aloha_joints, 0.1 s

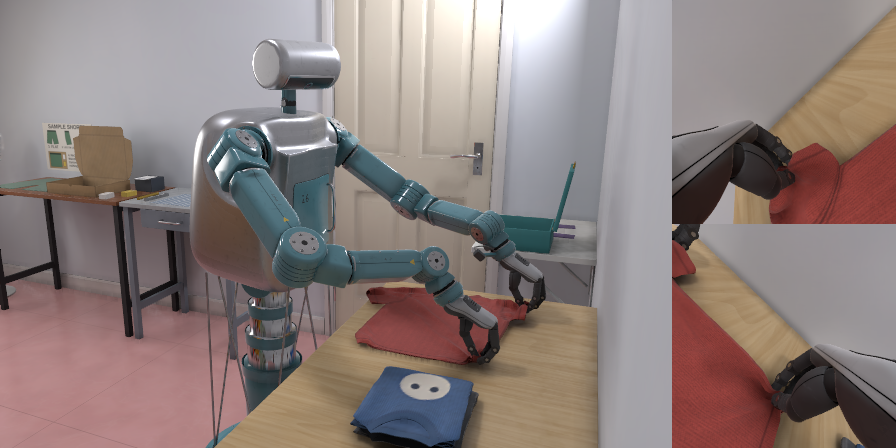R joints 57 28 -67 80 23 -60 56, 606 -159 20, 3 0 -100, 100 0 3, 0, tips 16 43 122, 25 54 125, 5 54 124. L joints 59 13 -53 58 21 -57 40, 666 134 33, 3 0 -100, -100 0 -3, 0, tips 13 -43 122, 25 -53 124, 5 -57 125. Torso joints 290. Base. Camera 799 -1299 580, -40 88 -24, 91 42 0
[1.025, 0.220, -0.926, 1.015, 0.360, -1.002, 0.706, 0.00, 0.013, -0.043, 0.122, 0.025, -0.053, 0.124, 0.005, -0.057, 0.125, 0.995, 0.482, -1.172, 1.388, 0.406, -1.047, 0.986, 0.00, 0.016, 0.043, 0.122, 0.025, 0.054, 0.125, 0.005, 0.054, 0.124, 0.290, 0.000, 0.000, 0.000]

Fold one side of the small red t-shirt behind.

[0.993, 0.269, -0.920, 1.150, 0.331, -1.052, 0.747, 0.00, 0.018, -0.065, 0.111, 0.019, -0.039, 0.117, 0.005, -0.048, 0.120, 0.984, 0.503, -1.168, 1.441, 0.375, -1.061, 1.011, 0.00, 0.018, 0.065, 0.111, 0.020, 0.037, 0.117, 0.005, 0.048, 0.121, 0.290, 0.000, 0.000, 0.000]
